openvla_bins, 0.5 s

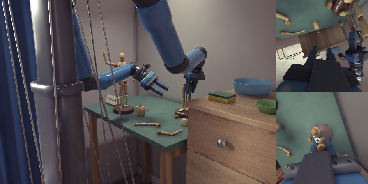R 292 -9 1432, -13 85 52, 90 -12 41, 26. L 136 -6 1346, 77 55 -33, 64 -62 45, 34. Base. Camera 474, -2 -97 -23

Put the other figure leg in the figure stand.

128 136 130 127 128 130 0 128 128 128 128 128 128 93 128 128 128
